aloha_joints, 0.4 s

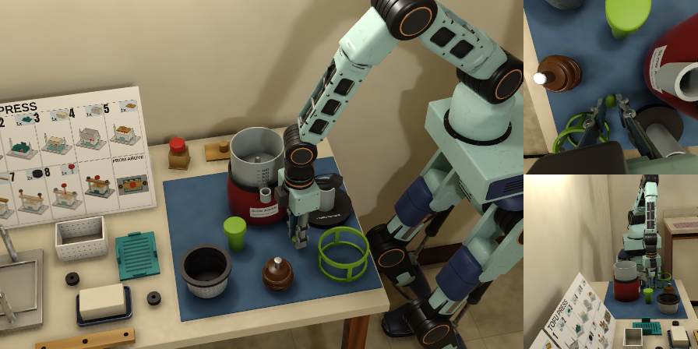R joints -14 42 -12 115 21 25 -19, 467 34 44, 1 1 -100, 9 -100 -1, 23. Torso joints 367. Camera 837 1043 1320, -19 -68 -71, -96 29 -2
[-0.249, 0.733, -0.212, 2.003, 0.359, 0.435, -0.325, 0.17, 0.367]

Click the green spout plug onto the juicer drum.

[-0.225, 0.573, -0.196, 2.011, 0.218, 0.570, -0.503, 0.10, 0.367]
